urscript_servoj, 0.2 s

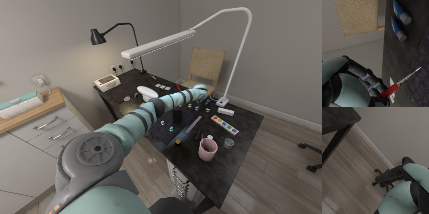R joints 24 15 1 134 67 -143 71, 446 -230 137, 0 0 -100, 100 0 0, 81, tips 13 -10 103, 18 89 104, 3 90 105. L joints 67 40 -50 49 32 -93 56, 677 452 109, -20 77 -61, -96 -28 -4, 5, tips 13 -29 105, 21 -45 106, 6 -48 106. Torso joints 208. Base. Head 46 35. Camera 144 64 586, 46 59 -66, 71 -69 -12
servoj([0.4253, 0.2691, 0.0203, 2.3383, 1.1744, -2.4914, 1.2370]) # right
rq_move(0) # right
set_thumb([0.013, -0.010, 0.103]) # right
set_index([0.018, 0.089, 0.104]) # right
set_middle([0.003, 0.090, 0.105]) # right
servoj([1.1706, 0.6969, -0.8646, 0.8528, 0.5540, -1.6193, 0.9737]) # left
rq_move(240) # left
set_thumb([0.013, -0.029, 0.105]) # left
set_index([0.021, -0.045, 0.106]) # left
set_middle([0.006, -0.048, 0.106]) # left
set_torso([0.208])
set_base([0.000, 0.000, 0.0000])
set_head([0.8028, 0.6141])

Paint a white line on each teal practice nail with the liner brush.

servoj([1.1416, 0.7647, -0.8830, 0.9347, 0.5756, -1.5323, 0.8333]) # left
rq_move(255) # left
set_thumb([0.016, -0.039, 0.102]) # left
set_index([0.019, -0.039, 0.104]) # left
set_middle([0.005, -0.045, 0.104]) # left
set_base([0.000, 0.000, -0.0002])
